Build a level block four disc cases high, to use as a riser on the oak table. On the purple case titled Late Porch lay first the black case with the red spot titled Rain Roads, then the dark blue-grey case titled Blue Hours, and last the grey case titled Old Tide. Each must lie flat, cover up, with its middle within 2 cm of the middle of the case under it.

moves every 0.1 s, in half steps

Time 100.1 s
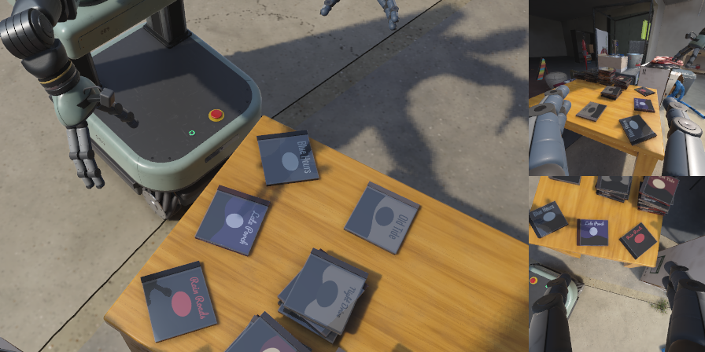C557 R439706399538590478469490405126t500425646i512574647m488574647e413658436 L556708491480507402402501520126t500575645i512426647m488426647e545697556

R500498500
Rt500498499i500503499m500503499 L500498500
Rt500490494i500510495m500510495
Rt500481487i500520488m500520488
Rt500477483i500524484m500524484
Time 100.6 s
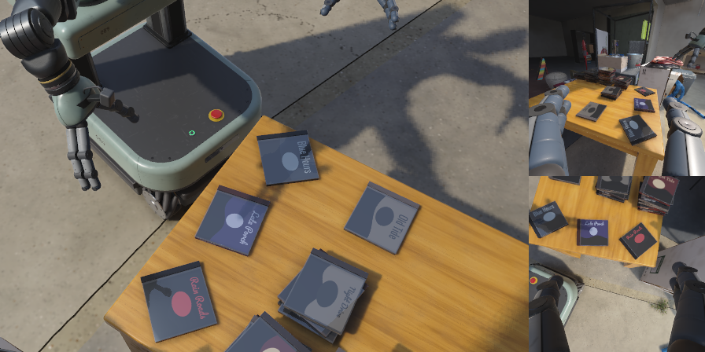C557 R439706399538590478469490405126t500413638i512586640m488586640e413658436 L556707491480507402402501520126t500575645i512426647m488426647e545697556

Rt500481485i500520486m500520486
hold
hold
hold
R503500497500502500500t500501501i500499501m500499501
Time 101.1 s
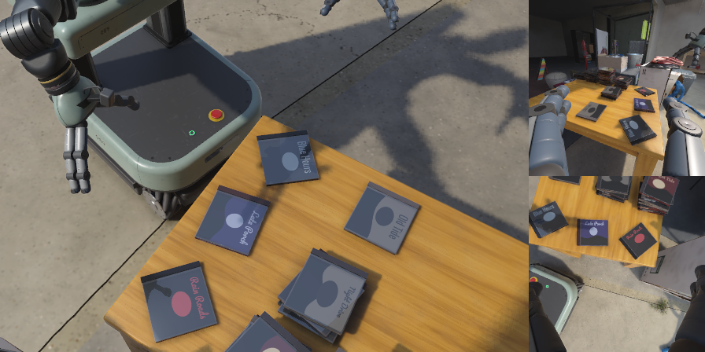C557 R439706399538590478469490405126t500398626i512602629m488602629e413658436 L556707491480507402402501520126t500575645i512426647m488426647e545697556

R515508477499512498500t500512510i500487508m500487508
R528516454495524495500
R543524427491542489500t500513510i500488507m500488507
R554530411487556486500t500513509i500490506m500490506
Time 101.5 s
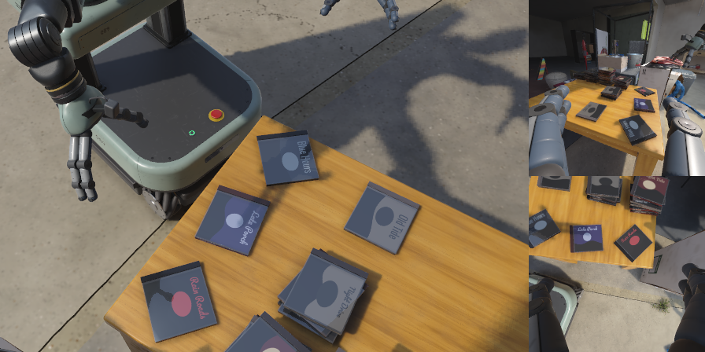C557 R442709393537589472459489409126t500409635i512590636m488590636e416660434 L556707491480507402402501520126t500575645i512426647m488426647e545697556

R560532407484566483500t500505504i500495504m500495504
R560532407484570483500t500505503i500496503m500496503
R560532407483572481500t500504503i500496503m500496503
R560532405483572481500t500501500i500499500m500499500
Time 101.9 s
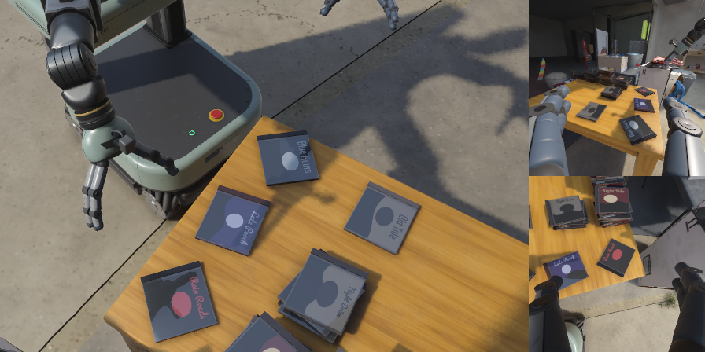C557 R451714377531583453428488432126t500417641i512584641m488584641e427667430 L556707491480507402402501520126t500575645i512426647m488426647e545697556

R563532403483570481500t500508504i500494503m500494503
R563532403484566483500t500501501i500497502m500497502
R555528414487552486500t500510505i500492504m500492504
R545522430490538491500t500522507i500483506m500483506
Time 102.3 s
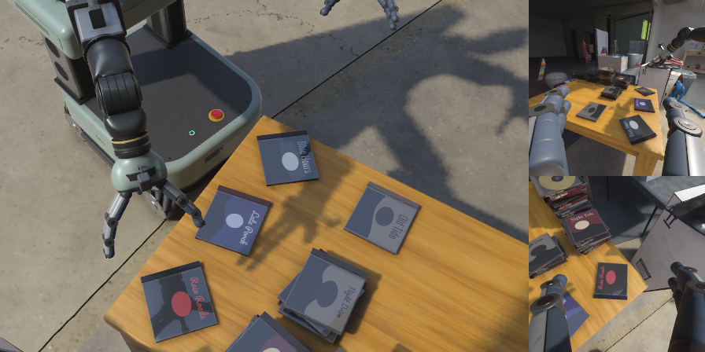C557 R459719363520577439409491460126t500420643i512580643m488580643e441674423 L556707491480507402402501520126t500575645i512426647m488426647e545697556

R530512454t500498499i500501500m500501500
R517506478497510497500i500505498m500505498
hold
R501500498
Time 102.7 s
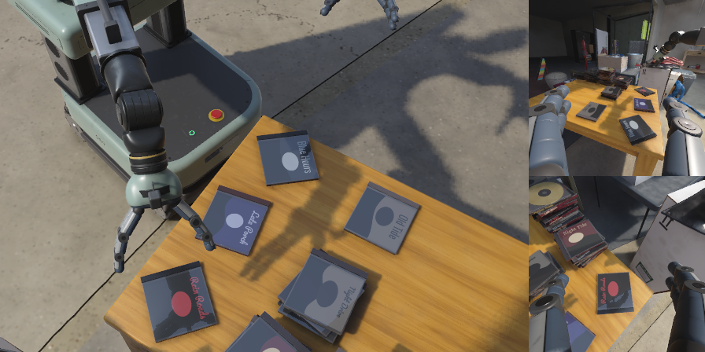C557 R464721356514574434404493472126t500421643i512578644m488578644e446676419 L556707491480507402402501520126t500575645i512426647m488426647e545697556

hold
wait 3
R500496500
hold
hold
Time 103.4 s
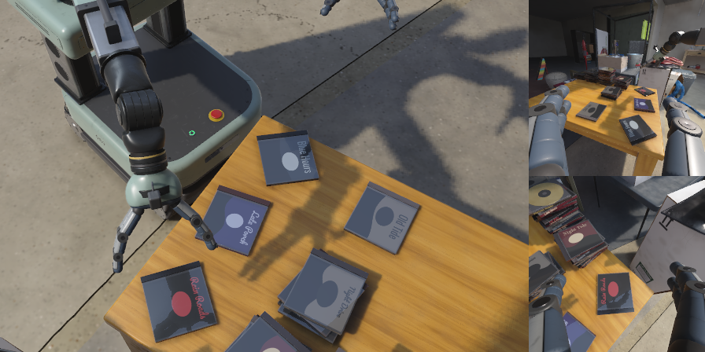C557 R464721356514574434404493472126t500419642i512579643m488579643e446676419 L556707491480507402402501520126t500575645i512426647m488426647e545697556

R498498499
hold
hold
R500502500 L500502500
R500510500e502512501 L500510500e500512500
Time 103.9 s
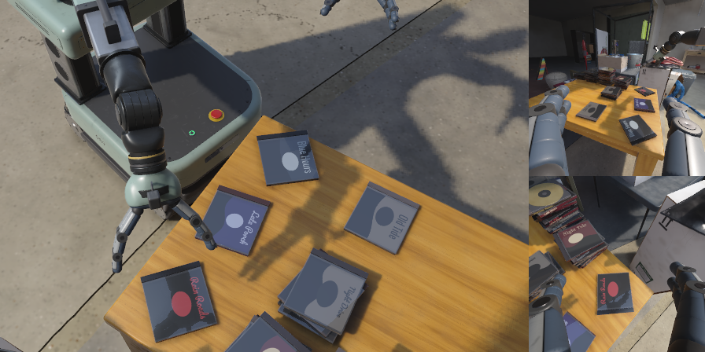C557 R464721356514574434404493472126t500419642i512579643m488579643e446676419 L556707491480507402402501520126t500575645i512426647m488426647e545697556

R500522500e502524501 L500522500e500524500
R500536500e502538501 L500536500e500538500
R500548500e500550500 L500550500e500550500
R500562500e500562500 L500562500e500562500
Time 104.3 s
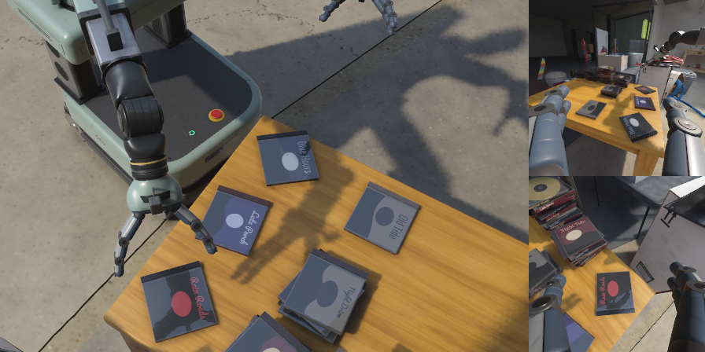C557 R464726356514574434404493472126t500419642i512579643m488579643e446681419 L556713491480507402402501520126t500575645i512426647m488426647e545702556

R500568500e500568500 L500568500e502566501
R500568500e502568501 L500568500e500566500
R500556500e502558501 L500556500e500556500
R500552500e502554501 L500552500e500554500
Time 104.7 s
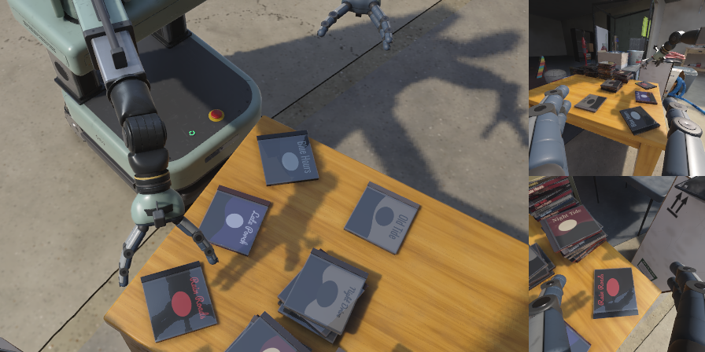C557 R464737356514574434404493472126t500419642i512579643m488579643e446692419 L556724491480507402402501520126t500575645i512426647m488426647e545713556

R500556500e500558500 L500556500e500556500
R500554500e500556500 L500556500e500556500
R500552500e500554500 L500552500e500554500
R500554500e500556500 L500554500e500556500
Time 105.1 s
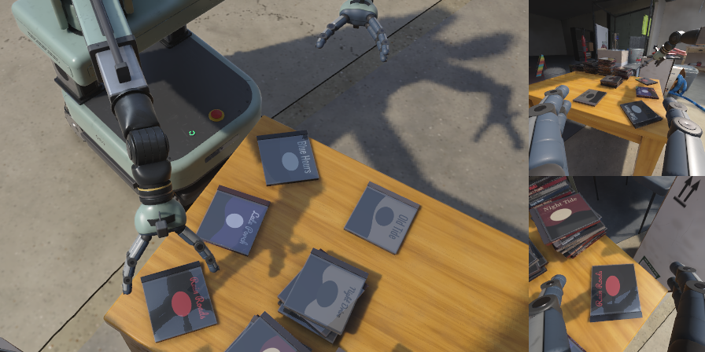C557 R464746356514574434404493472126t500419642i512579643m488579643e446701419 L556732491480507402402501520126t500575645i512426647m488426647e545722556

R500556500e502558501 L500554500e500556500
R500558500e502560501 L500558500e500558500
R500554500e502556501 L500554500e500556500
R500554500e500556500 L500554500e500556500
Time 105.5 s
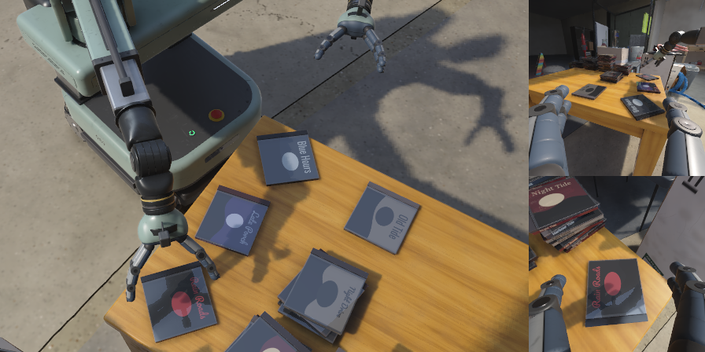C557 R464754356514574434404493472126t500419642i512579643m488579643e446710419 L556740491480507402402501520126t500575645i512426647m488426647e545731556

R500554500e500558500 L500554500e500556500
R500554500e500556500 L500554500e500556500
R500548500e500552500 L500548500e500552500
R500536500e500540500 L500538500e500540500
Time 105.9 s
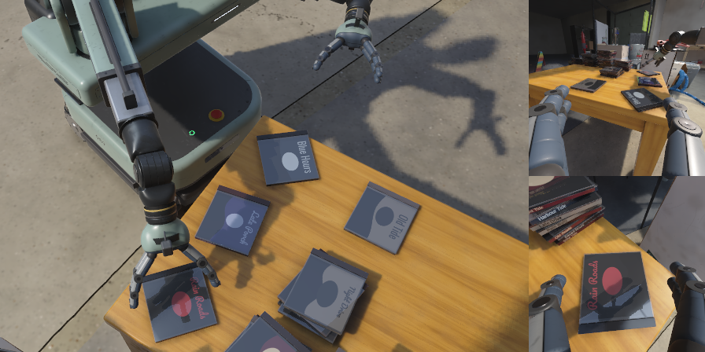C557 R464764356514574434404493472126t500419642i512579643m488579643e446719419 L556750491480507402402501520126t500575645i512426647m488426647e545740556

R500522500
hold
hold
hold
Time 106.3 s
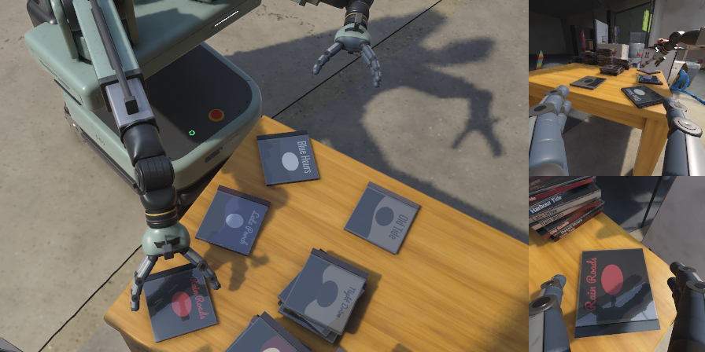C557 R464766356514574434404493472126t500419642i512579643m488579643e446722419 L556753491480507402402501520126t500575645i512426647m488426647e545743556

hold
R499512502
R499524502
R499532502
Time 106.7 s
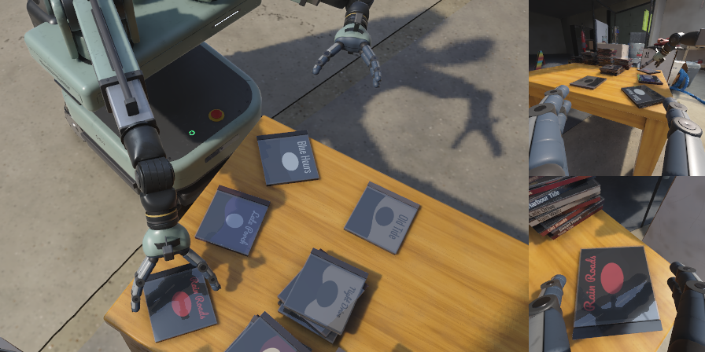C557 R464768356514574434404493472126t500419642i512579643m488579643e446723419 L556753491480507402402501520126t500575645i512426647m488426647e545743556

R501532502
R499526502
R500518500
R500512500
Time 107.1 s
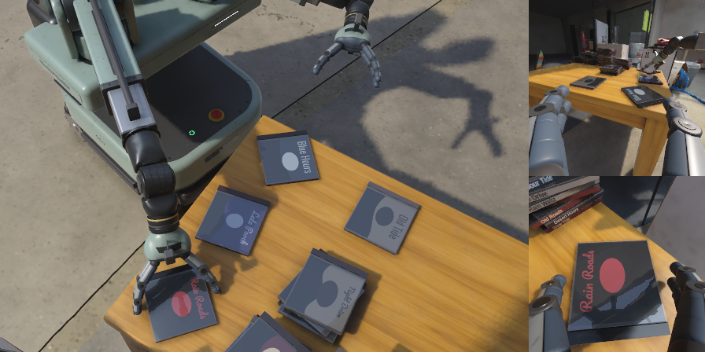C557 R464773356514574434404493472126t500419642i512579643m488579643e446727420 L556753491480507402402501520126t500575645i512426647m488426647e545743556

R500506500
hold
hold
R500502500
R500504500
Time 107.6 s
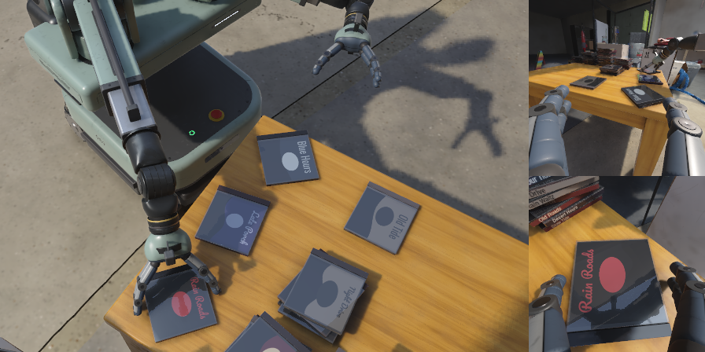C557 R464774356514574434404493472126t500419642i512579643m488579643e446727419 L556753491480507402402501520126t500575645i512426647m488426647e545743556

hold
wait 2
R500500500499500502500
Rt500507503i500496503m500496503
Rt500519503i500489503m500489503
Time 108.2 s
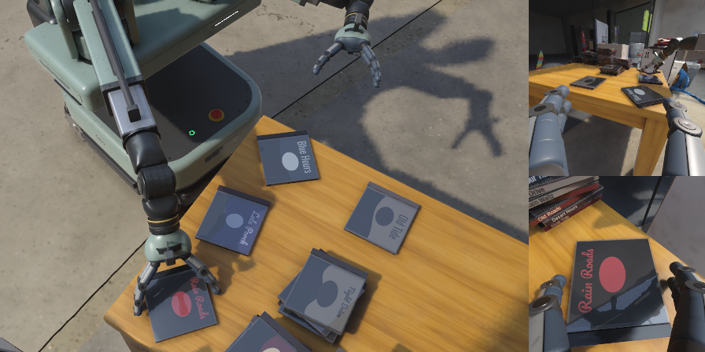C557 R464774356514574434404493472126t500419642i512579644m488579644e446728420 L556753491480507402402501520126t500575645i512426647m488426647e545743556

Rt500517503i500489503m500489503
Rt500511502i500489501m500489501 L500500500
Rt500502501
Rt500489498i500495500m500500501
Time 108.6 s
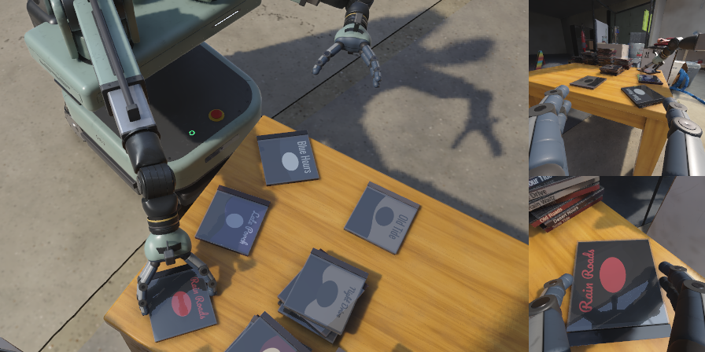C557 R464774356515574434404494472121t500429644i512566647m488568646e445728420 L556753491480507402402501520126t500575645i512426647m488426647e545743556

Ri500495500m500501501
Rt500504502i500498501m500495501
Rt500513504i500497501m500492501
hold
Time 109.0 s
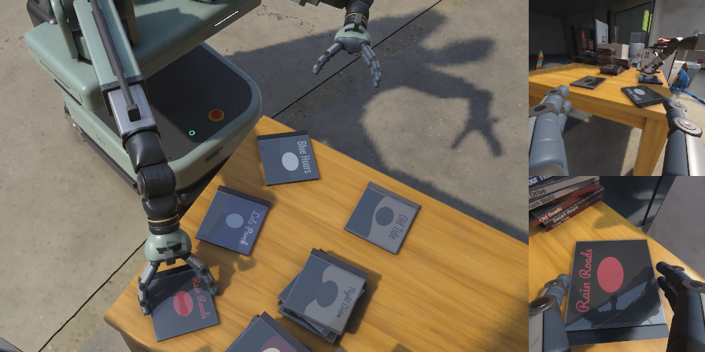C557 R464774356515574434404494472121t500426644i512562647m488565647e446728420 L556753491480507402402501520126t500575645i512426647m488426647e545743556

Ri500497501m500495501
Rm500495501
hold
Ri500499500m500494501
Rt500509502
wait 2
Rt500514504i500495501m500489502
Rt500521505i500490501m500484503
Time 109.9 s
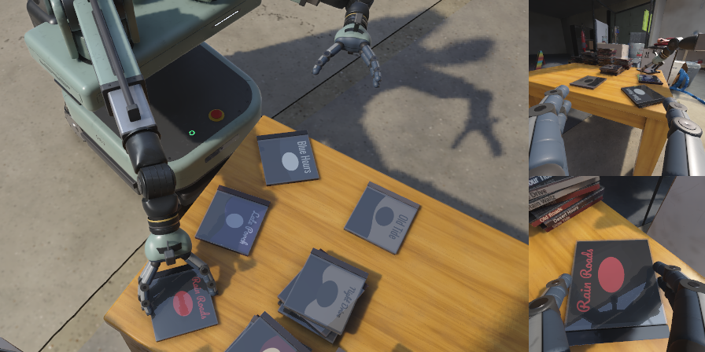C557 R464774356515574434404494472116t500428645i512557648m488565647e446728420 L556753491480507402402501520126t500575645i512426647m488426647e545743556

R501490504499502502500t500524505i500489501m500482503
R505470512499504502500t500524504i500491500m500480502
R518452532499512502500i500494500m500478502
R535442560499520502500t500518503m500473503
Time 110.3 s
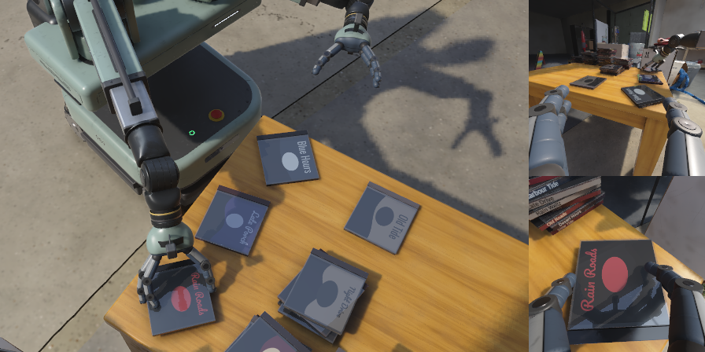C557 R465769359512574434403493475107t500434646i512546649m488569645e447725421 L556753491480507402402501520126t500575645i512426647m488426647e545743556

R551448585499532502500t500516502m500471503
R558462597499538502500
R561474602499544502500
R559484602500544500500
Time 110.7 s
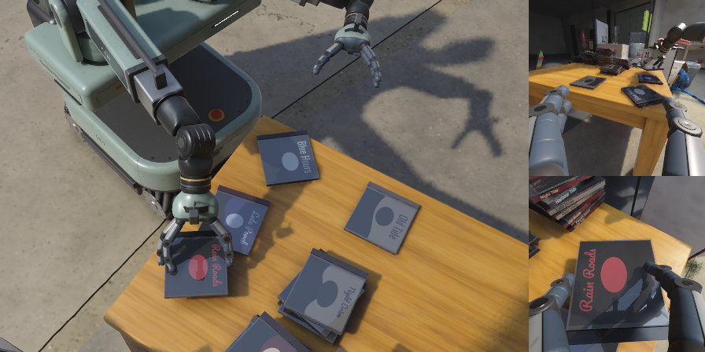C557 R474764374497574433400492496108t500432645i512545649m488568645e459720434 L556753491480507402402501520126t500575645i512426647m488426647e545743556

R561492602500546500500t500518503m500474504
R561498602498546499500t500517503m500477504
R561504602498544499500t500516503i500501500m500478504
R559512602500542500500
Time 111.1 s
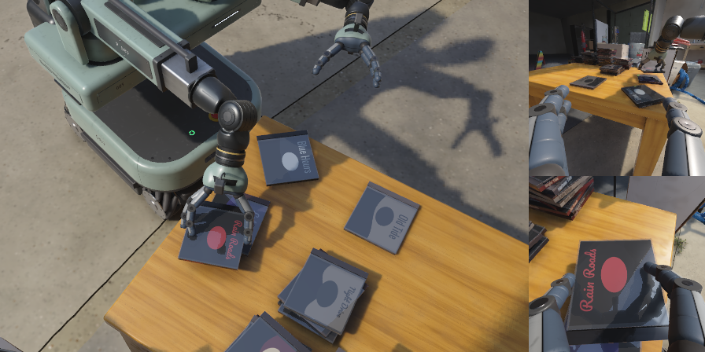C557 R483763391481573435402493520108t500432645i512546649m488568645e475719447 L556753491480507402402501520126t500575645i512426647m488426647e545743556

R553518592500534500500t500515503i500502500m500474504
R542526572500524500500
R528524547500516500500t500517503i500499500m500472504
R514516525
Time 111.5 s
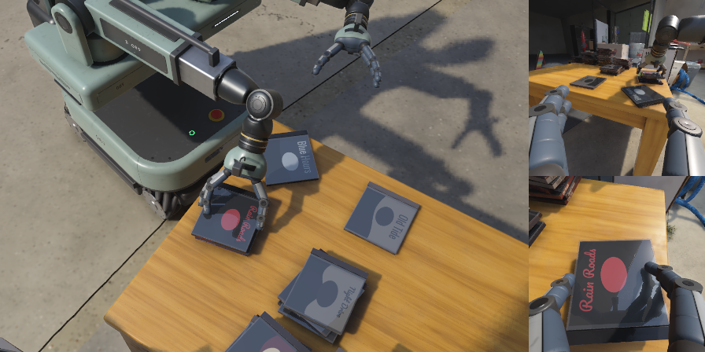C557 R490767402472573438406493534108t500432645i512546649m488568646e486722455 L556753491480507402402501520126t500575645i512426647m488426647e545743556

hold
R501502504
hold
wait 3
R501504498t500516503i500501500m500474504
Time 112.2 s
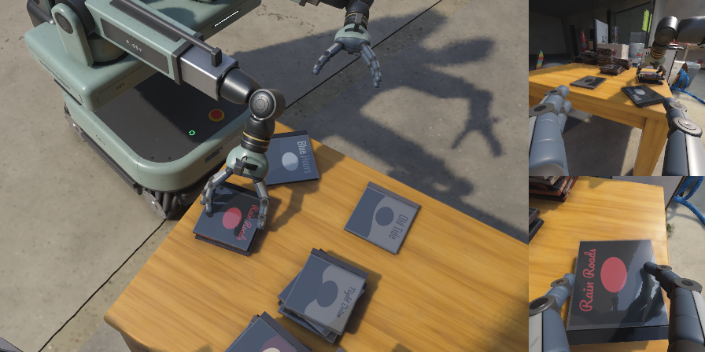C557 R490768403472573438406493535108t500432645i512545649m488568646e487723456 L556753491480507402402501520126t500575645i512426647m488426647e545743556

R501510498
R500514500
R500514500m500472504
R500510500
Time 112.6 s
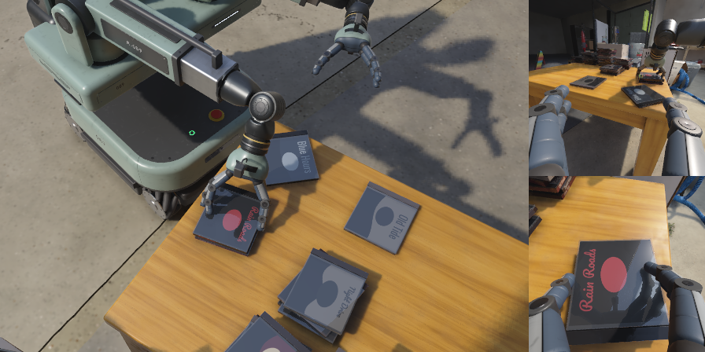C557 R490770403471573438406493535108t500432645i512546649m488568646e487725455 L556753491480507402402501520126t500575645i512426647m488426647e545743556

R500508500i500499500m500471504
hold
hold
hold
Rt500509502m500486503
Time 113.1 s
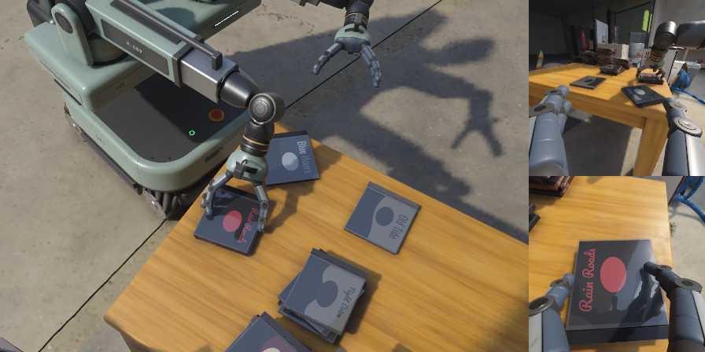C557 R490771403472573438406493535108t500431645i512545649m488567646e487726455 L556753491480507402402501520126t500575645i512426647m488426647e545743556

R500502500t500501500m500500501
Rt500498500i500503500m500502500
R502494501t500496500i500505500m500504500
R507472510502496501500t500492499i500519500m500509499
R516446523502492501500t500486495i500530496m500517493
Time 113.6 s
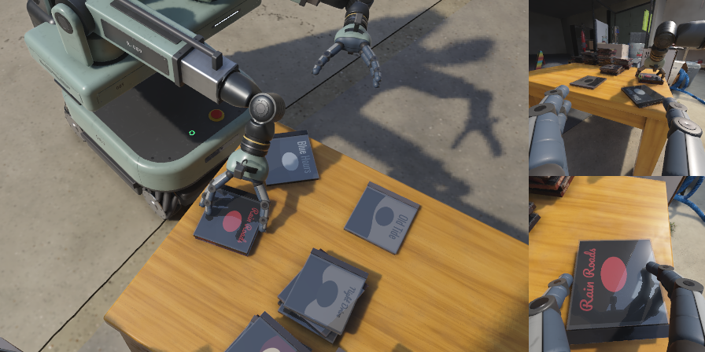C557 R490770403472573438406493534119t500426645i512552649m488573646e487725456 L556753491480507402402501520126t500575645i512426647m488426647e545743556

R535436552502484501500t500491497i500526495m500510496
R554440580502474501500i500517495m500502499
R571458601502466499500t500500501
R580476614504460499500t500502501
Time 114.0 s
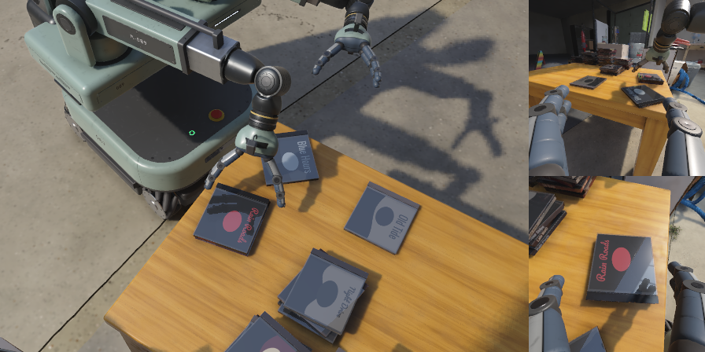C557 R498761414479574436403493523126t500417642i512578644m488582643e489717466 L556753491480507402402501520126t500575645i512426647m488426647e545743556

R583494619504458499500m500498501
R583508619504456499500i500501499
R582520615504460499500
R576532607504464499500
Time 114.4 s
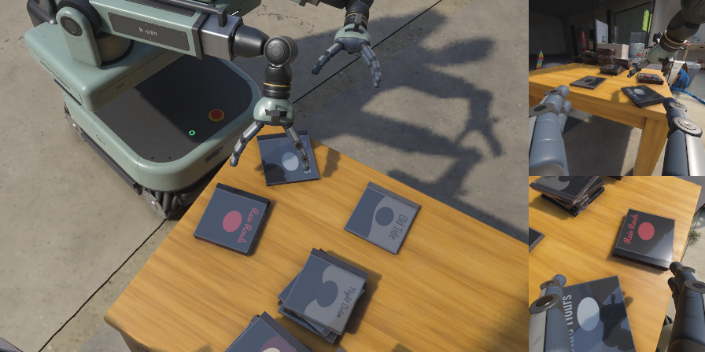C557 R512761433495575435400493499126t500419643i512579644m488580643e492717482 L556753491480507402402501520126t500575645i512426647m488426647e545743556

R561544586504472499500
R541548561502480499500
R524536534
hold
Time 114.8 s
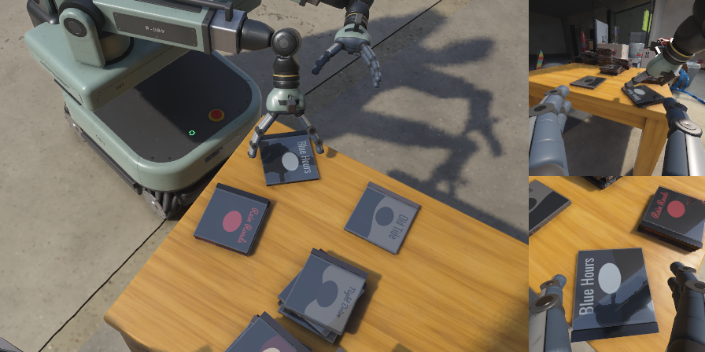C557 R520768445503576435401493486126t500419643i512580643m488580643e494722491 L556753491480507402402501520126t500575645i512426647m488426647e545743556

R503506505
hold
hold
hold
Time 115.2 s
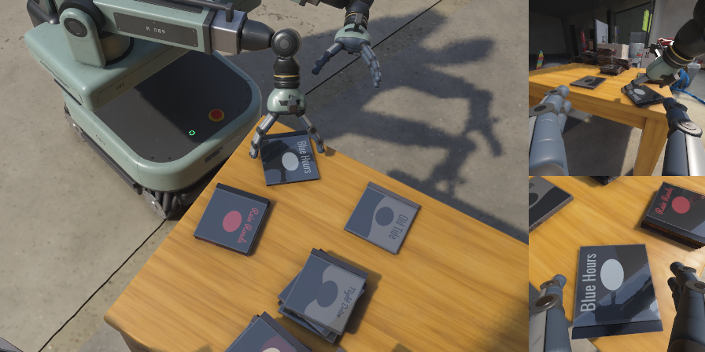C557 R521769445504576436401493486126t500419643i512580643m488580643e494723491 L556753491480507402402501520126t500575645i512426647m488426647e545743556

R500508500
R498516501
R498522501
R499522502
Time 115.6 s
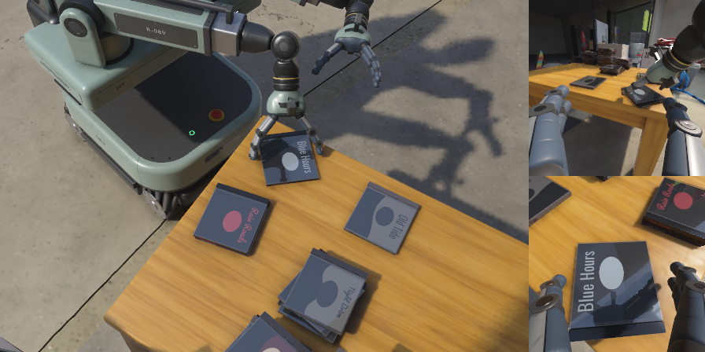C557 R520772446504576436401493486126t500419643i512580643m488580643e494724491 L556753491480507402402501520126t500575645i512426647m488426647e545743556

R500518500
R500514500
hold
hold
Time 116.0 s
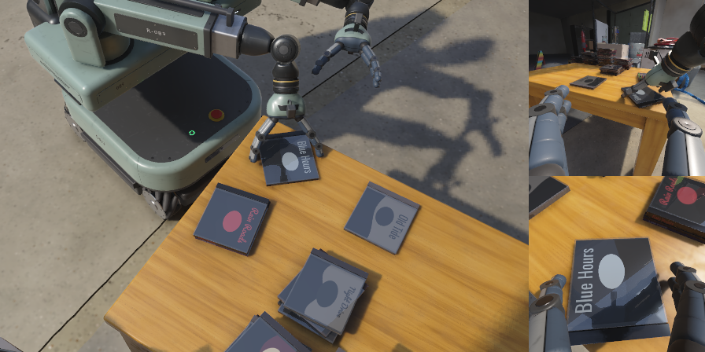C557 R520774446504576436401494486126t500419642i512580643m488580643e494726491 L556753491480507402402501520126t500575645i512426647m488426647e545743556

hold
Rt500512503i500489503m500488503
Rt500513503i500488503
Rt500512503i500491503
Rt500507502i500492501m500493501
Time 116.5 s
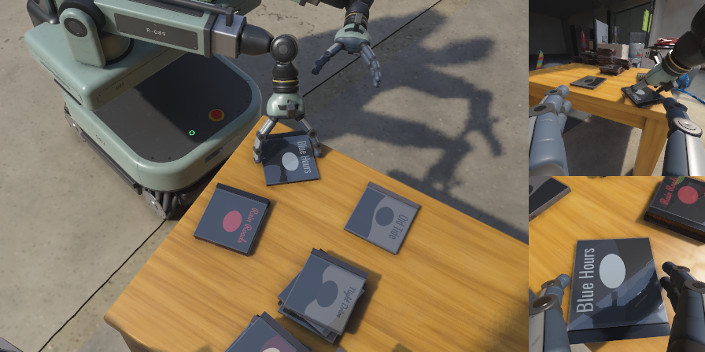C557 R521774446505576436401495486126t500426644i512570646m488569646e493726491 L556753491480507402402501520126t500575645i512426647m488426647e545743556

Ri500494501m500494501
Rt500506502i500495500m500494500
Rt500513502i500495500m500494501
Rt500506502i500499500m500499501
Rt500506503i500499501m500496502
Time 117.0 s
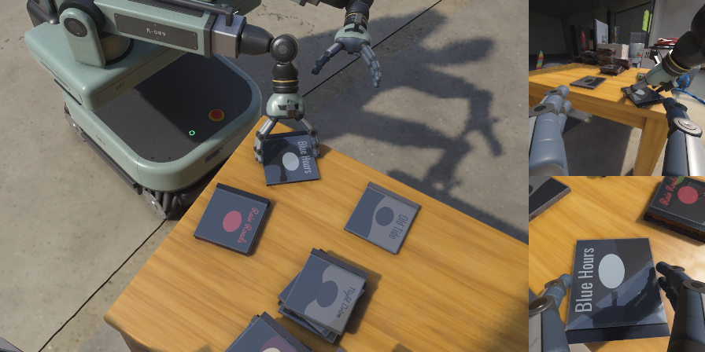C557 R521774446505576436401495486119t500428644i512562647m488566646e493726491 L556753491480507402402501520126t500575645i512426647m488426647e545743556

Rt500507503i500498501m500492502
hold
Rt500508502i500497500
hold
Ri500498500m500492501
Rt500509502m500491501
hold
Rt500511503i500497500m500490502
Rt500517504i500492501m500485503
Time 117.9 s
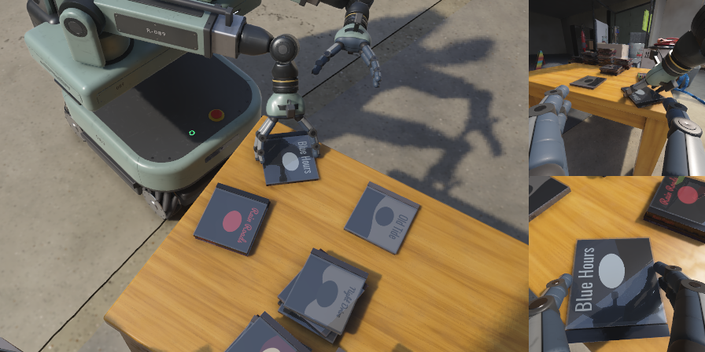C557 R521774446505576436401495486117t500428644i512558647m488566646e493726491 L556753491480507402402501520126t500575645i512426647m488426647e545743556

R499498498t500523504i500489501m500481503
R493476490501504504500i500490501m500480503
R484452477501508504500t500524503i500492500m500478502
R467434449499516502500t500521503m500474503
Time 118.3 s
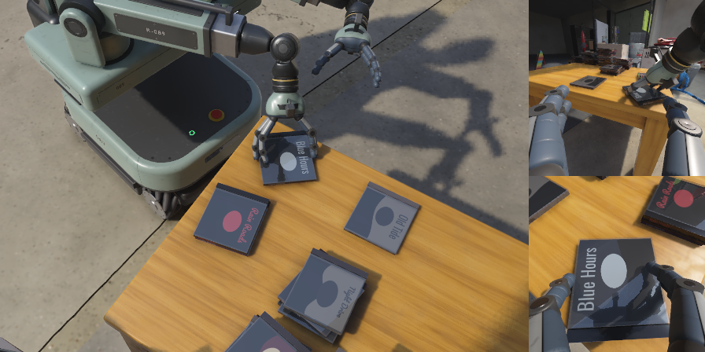C557 R520771445503577436401493487108t500433645i512547648m488568645e493724490 L556753491480507402402501520126t500575645i512426647m488426647e545743556

R449432423500524500500m500472503
R432446402500534500500t500518502
R421462388499540502500t500517502m500475503
R419478384499542502500t500515502i500502500m500477503
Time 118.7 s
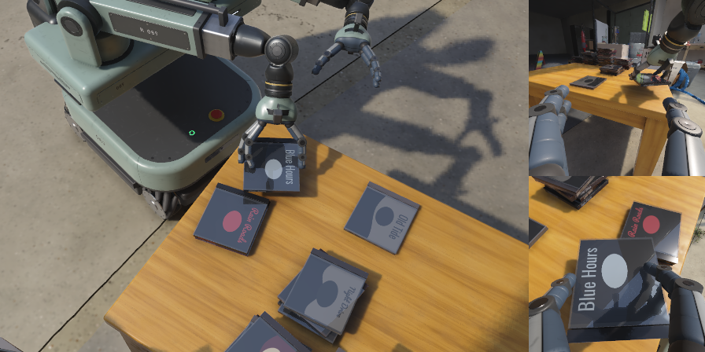C557 R510762431493577436400493503107t500433645i512545648m488569645e491717479 L556753491480507402402501520126t500575645i512426647m488426647e545743556

R417490381498542501500t500512502i500504500m500479503
R419500384498540499500t500509502i500506500m500481504
R421510388498536499500t500507502i500507500m500483504
R434520409500528500500t500508502i500504500m500482504
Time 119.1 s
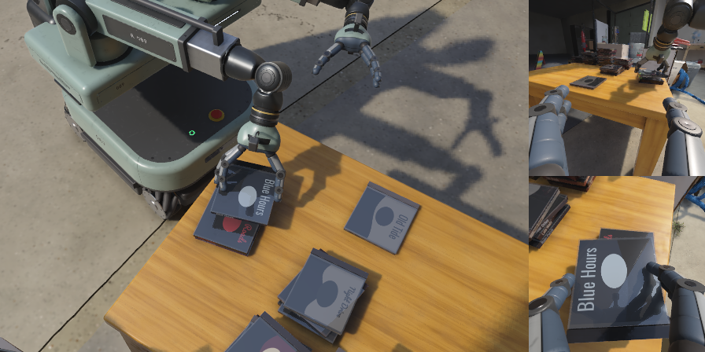C557 R497762412479577439403493525110t500432645i512550648m488568645e488716462 L556753491480507402402501520126t500575645i512426647m488426647e545743556

R451526430500520500500t500514503i500499500m500476504
R470522458t500520503i500493500m500474503
Rt500521503m500474503
Rt500522503i500493500m500472503
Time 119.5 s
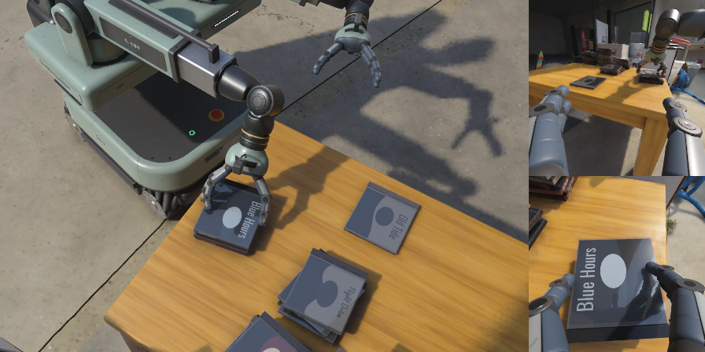C557 R490765403474577442406493533109t500431645i512548648m488567645e486719454 L556753491480507402402501520126t500575645i512426647m488426647e545743556

hold
Rt500520503i500498500m500474503
Rt500517503i500502500m500476503
R500502500t500511502i500507500m500480503
R500508500t500509501i500509499m500483502
